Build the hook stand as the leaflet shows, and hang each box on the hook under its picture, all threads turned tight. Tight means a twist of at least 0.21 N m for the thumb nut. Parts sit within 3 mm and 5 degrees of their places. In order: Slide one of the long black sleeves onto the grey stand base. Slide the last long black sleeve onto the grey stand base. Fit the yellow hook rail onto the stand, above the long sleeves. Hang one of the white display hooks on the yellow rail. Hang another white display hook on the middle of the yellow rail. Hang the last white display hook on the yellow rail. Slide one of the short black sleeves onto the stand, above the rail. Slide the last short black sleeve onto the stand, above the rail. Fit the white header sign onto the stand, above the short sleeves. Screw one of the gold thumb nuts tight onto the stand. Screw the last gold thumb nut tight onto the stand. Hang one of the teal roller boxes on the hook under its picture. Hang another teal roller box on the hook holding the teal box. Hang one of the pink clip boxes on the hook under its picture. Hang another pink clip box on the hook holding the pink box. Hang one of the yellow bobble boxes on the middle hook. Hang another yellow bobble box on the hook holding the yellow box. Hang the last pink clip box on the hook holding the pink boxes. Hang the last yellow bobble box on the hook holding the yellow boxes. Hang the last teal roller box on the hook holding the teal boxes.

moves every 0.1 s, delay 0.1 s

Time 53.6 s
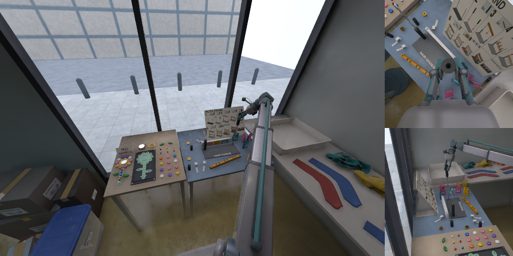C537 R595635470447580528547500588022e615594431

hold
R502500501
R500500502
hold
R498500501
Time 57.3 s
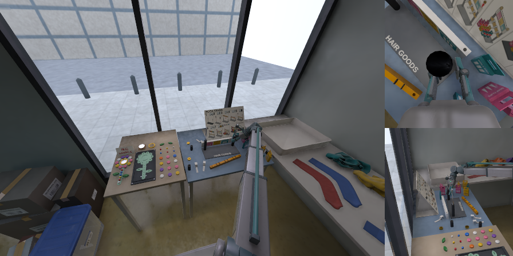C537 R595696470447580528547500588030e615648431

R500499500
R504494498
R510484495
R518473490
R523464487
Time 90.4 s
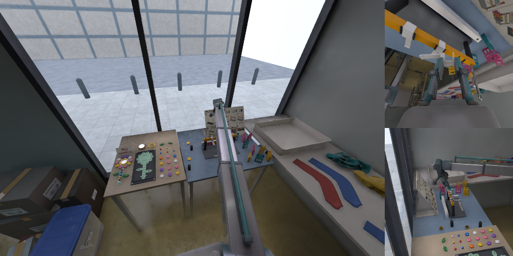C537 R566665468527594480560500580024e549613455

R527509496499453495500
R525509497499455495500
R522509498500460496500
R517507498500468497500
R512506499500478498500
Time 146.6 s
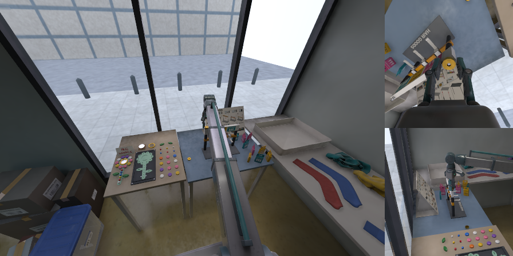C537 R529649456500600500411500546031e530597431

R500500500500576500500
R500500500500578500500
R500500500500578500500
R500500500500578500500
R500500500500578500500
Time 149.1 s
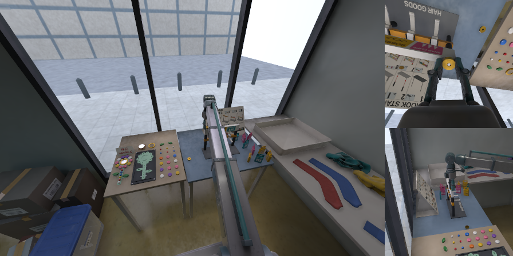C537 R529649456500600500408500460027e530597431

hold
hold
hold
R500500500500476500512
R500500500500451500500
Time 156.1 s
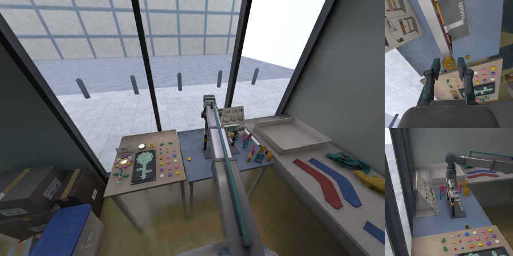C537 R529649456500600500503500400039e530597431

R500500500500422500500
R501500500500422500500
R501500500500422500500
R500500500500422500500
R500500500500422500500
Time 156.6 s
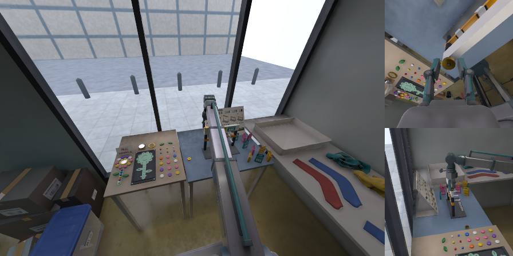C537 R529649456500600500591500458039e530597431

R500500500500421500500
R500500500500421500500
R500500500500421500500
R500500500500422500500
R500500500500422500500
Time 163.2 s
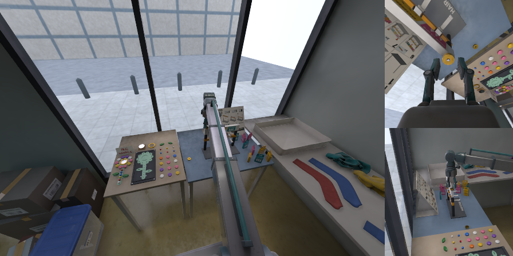C537 R528644455500600500452500412040e530593431

R483493487501458503500
R481500485500456503500
R479507484500455503500
R474517481500454502500
R470529477500454501500
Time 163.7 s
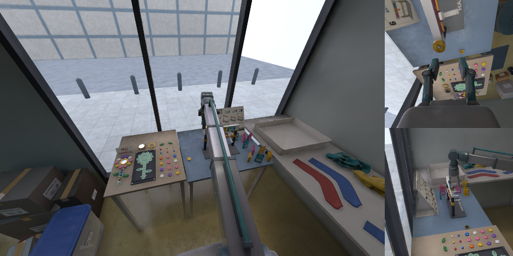C537 R521643449496600499509500400045e526591426

R467542474500454500500
R465555473500454500500
R466564474501454499500
R467570476501454499500
R470573478502454499500
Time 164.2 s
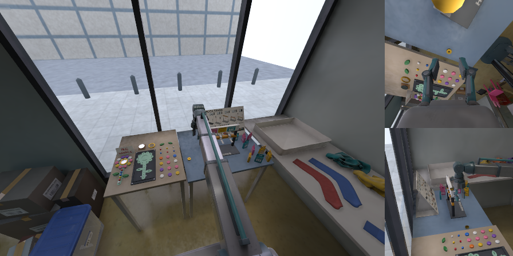C537 R508663439497600497568500427045e514606417

R472575479502454499500
R475574481502456499500
R477570483502459499500
R481558486502466500500
R486542489501475500500
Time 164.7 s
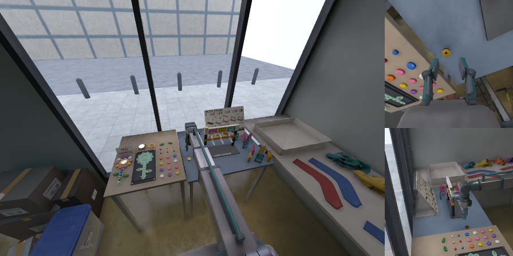C537 R497693431500600499598500480045e503633408

R492526493501484500500
hold
hold
hold
R500501500
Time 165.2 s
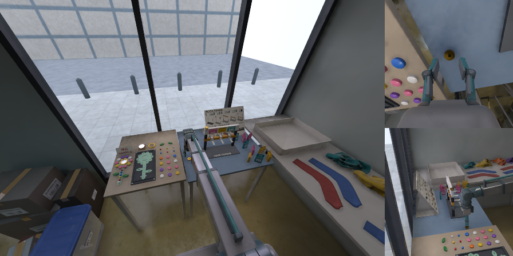C537 R494702429500600500600500499045e500642405

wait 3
R501510499
R502520499
R502527499
R501527500499499501500
R500519500
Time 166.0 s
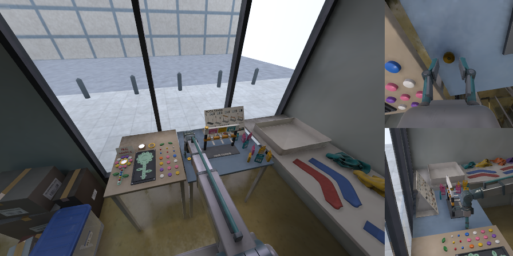C537 R494707429500600500600500499045e500647404

hold
R500503500500500500500
R500501500500500500460
R500500500500500500460
R500500500500500500460
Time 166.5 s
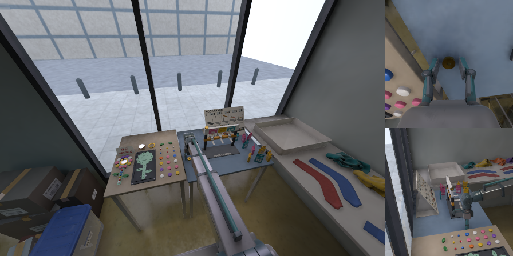C537 R494712429500600500600500499045e501651405

R500500500500500500460
hold
hold
hold
hold
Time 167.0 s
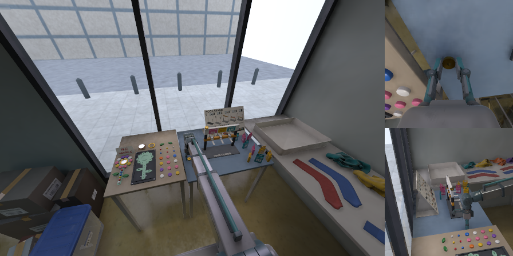C537 R494712429500600500600500499029e501651405

R503486500500497500500
R509471501500492500500
R522453504500479500500
R536442506500466500500
R547438508500457500500
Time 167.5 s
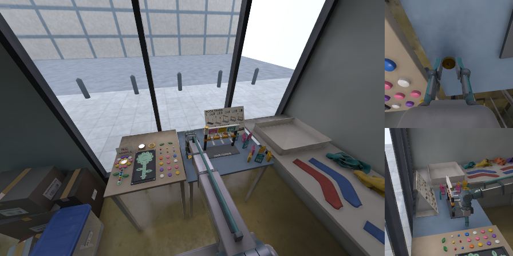C537 R497704429500600500600501508029e503645405

R552438509500453500500
R555439510501451500500
R557440511501451500500
R560441513501450500500
R562442514501450501500
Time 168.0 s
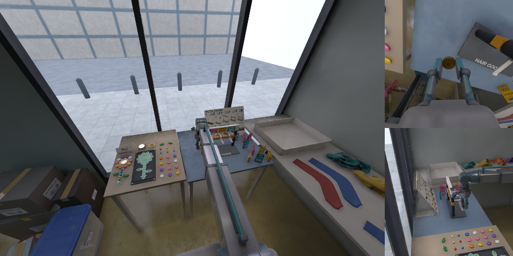C537 R518679433499600500574501567029e521623408

R565444517501450501500
R568446519501451502500
R570452524501451501500
R572458529500450501500
R573464534500450500500
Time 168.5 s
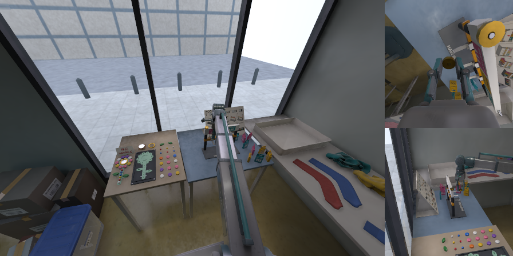C537 R545656440497600500514500599029e545603416

R574469538500450499500
R574474542501450499500
R574477544501451498500
R571481545502453498500
R566484542502457498500
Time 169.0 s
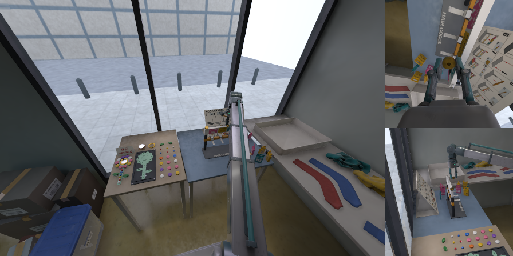C537 R575643456498600498446500584029e571591433

R552489534502466499500
R536493524501476499500
R520496513501486499500
hold
hold
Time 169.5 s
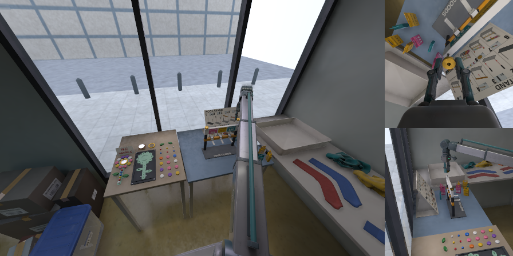C537 R595639469500600500415500552029e588587446

hold
hold
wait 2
R499506500
R499511500
R499516500
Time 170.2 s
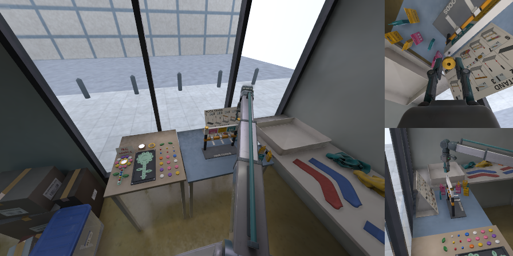C537 R595639470500600500414500551029e589587446

R499517500
R499515500
R500512500
R500511500
R500510500
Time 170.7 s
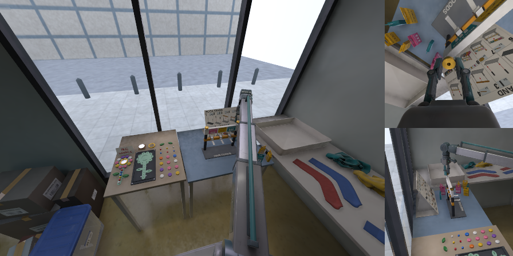C537 R595645470500600500414500551029e589593446

R500509500
R500507500500504500500
R500505500500524500500
R500503500500548500500
R500503500500566500500
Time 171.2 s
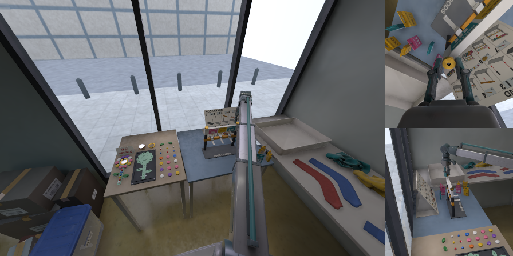C537 R595648470500600500421500562029e589596446

R500503500500575500500
R500503500500578500500
R500503501500579500500
R500503501500579500500
R500503501500579500500
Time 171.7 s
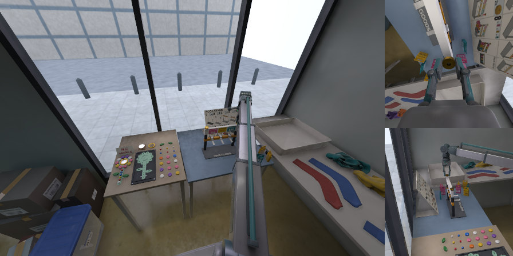C537 R595648470500600500514500599029e589596446

R500503501500579500500
R500503501500579500500
R500503501500579500500
R500503501500579500500
R500503501500579500500
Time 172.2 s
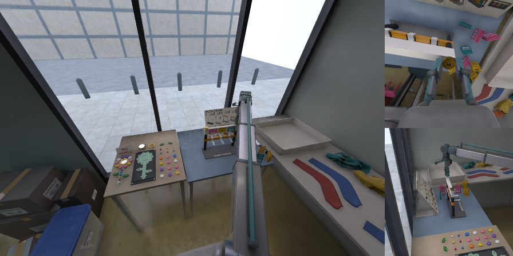C537 R595648470500600500595500532029e589596446

R500503501500579500500
R500503501500579500500
R500503501500579500500
R501503501500580500500
R501503501500580500500
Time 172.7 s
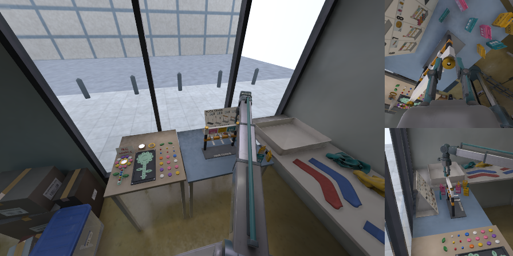C537 R595648470500600500571500430029e589596446

R501503501500579500500
R500503500500579500500
R500503500500579500500
R500503500499579500500
R500503500499579500500
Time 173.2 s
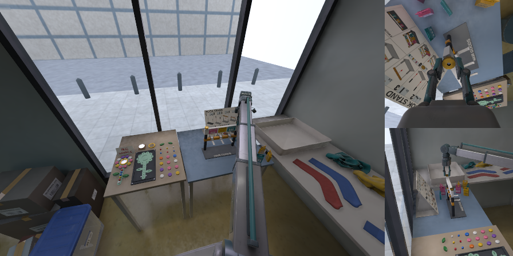C537 R595648470500600500469500405029e589596446

R500503500499579500500
R500503500499579500500
R500503500499575500500
R500503500500555500500
R500503500500531500500
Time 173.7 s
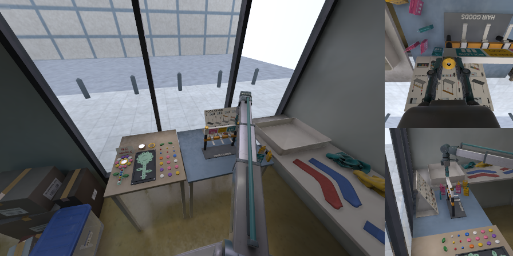C537 R595648470500600500401500483029e589596446

hold
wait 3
R500500500500500500500
hold
hold
hold
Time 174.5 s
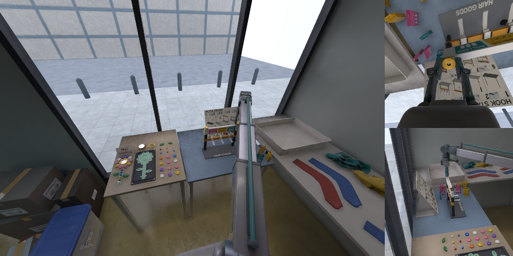C537 R595648470500600500400500500029e589596446

R500502500500476500510
R500503500500451500500
R500503500500432500500
R500501500500425500500
R500500500500423500500
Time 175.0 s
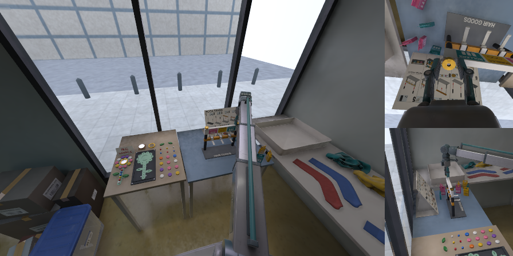C537 R595649470500600500413500450039e589596446

R500500500500422500500
R500500500500422500500
R500500500500422500500
R500500500500422500500
R500500500500422500500
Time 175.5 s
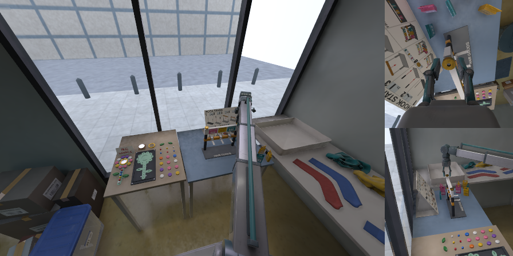C537 R595649470500600500505500400039e589596446

R500500500500422500500
R500500500500421500500
R500500500500421500500
R500500500500422500500
R500500500500422500500
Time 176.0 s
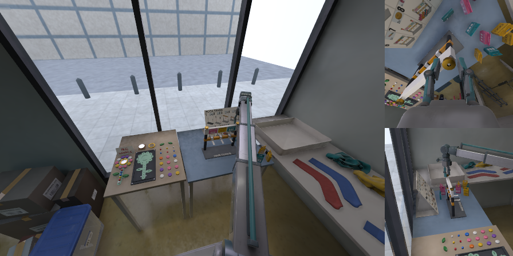C537 R595649470500600500592500460039e589596446

R500500500500422500500
R500500500500422500500
R500500500500422500500
R500500500500421500500
R500500500500421500500
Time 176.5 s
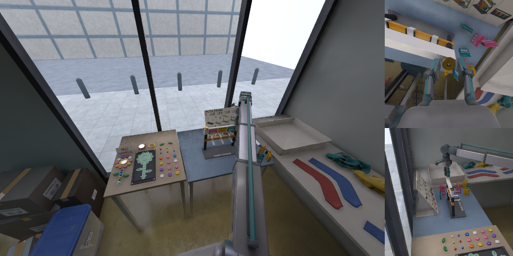C537 R595649470500600500577500564039e589596446

R500500500500421500500
R500500500500422500500
R500500500500422500500
R500500500500422500500
R500500500500422500500
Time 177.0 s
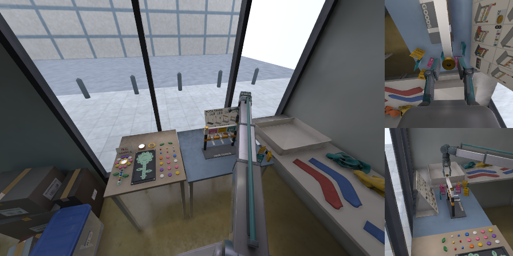C537 R595649470500600499477501597039e589596446

R500500500500430500461
R500500500500471500500
R500500500500518500500
R500500500500554500500
R500500500500570500500
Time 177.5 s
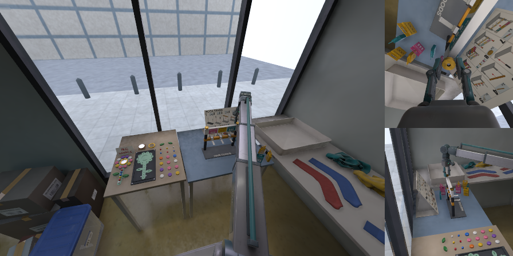C537 R595649470500600499435501576029e588596446

R500500500500576500500
R500500500500578500500
R500500500500578500500
R500500500500578500500
R500500500500578500500
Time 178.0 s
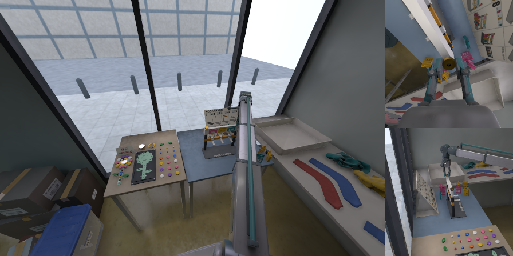C537 R595649470500600500536500593028e589596446

R500500500500579500500
R500500500500579500500
R500500500500579500500
R500500500500578500500
R500500500499578500500
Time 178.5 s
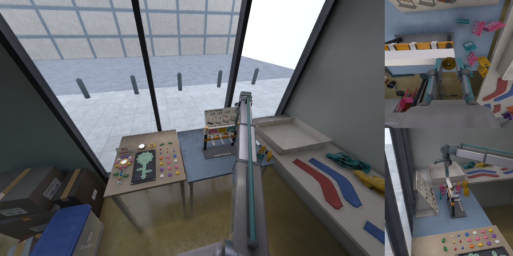C537 R595649470500600500600500509028e589596446

R500500501499578500500
R500500500499578500500
R500500500500579500500
R500500500500579499500
R500500500500579500500
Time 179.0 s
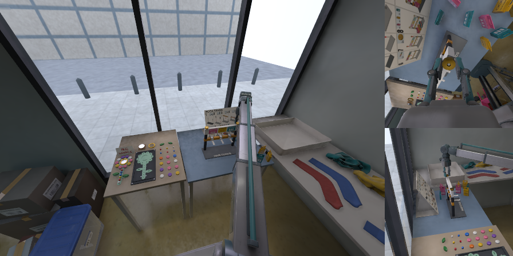C537 R595649470500600500553500415028e589596446

R500500500500578500500
R500500500500578500500
R500500500499578500500
R500500500499578500500
R500500500499579500500
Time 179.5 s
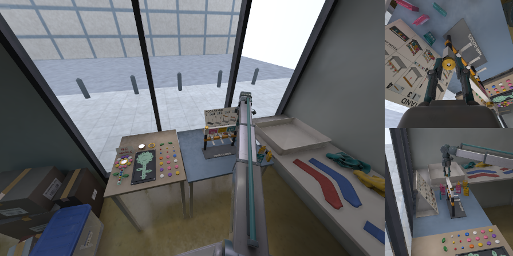C537 R595649470500600500448500415028e589596446

R500500500499579500500
R500500500500575500500
R500500500500554500500
hold
hold
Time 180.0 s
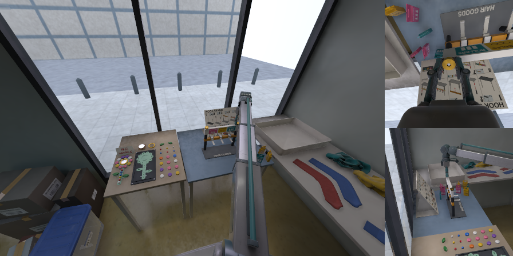C537 R595649470500600500400500495028e589597446

hold
hold
hold
R500499500500476500511
R500499500500451500500
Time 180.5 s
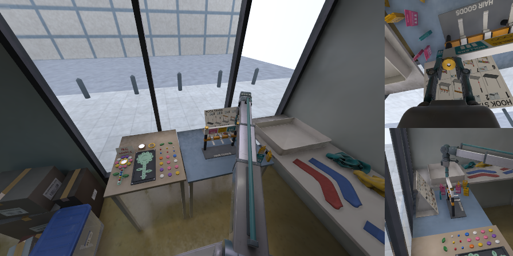C537 R595649470500600500400500499028e589597446

R500500500500432500500
R500499500500425500500
R500500500500423500500
R500500500500422500500
R500500500500422500500
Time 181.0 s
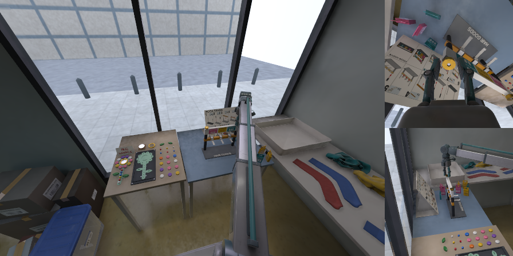C537 R595649470500600500442500418039e589596446

R500500500500422500500
R500500500500422500500
R500500500500422500500
R500500500500421500500
R500500500500421500500
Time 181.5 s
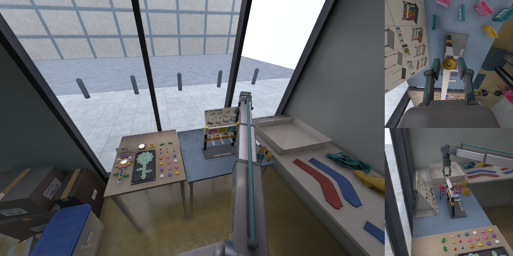C537 R595649470500600500547500412039e589596446

R500500500500422500500
R500500500500422500500
R500500500500422500500
R500500500500422500500
R500500500500422500500
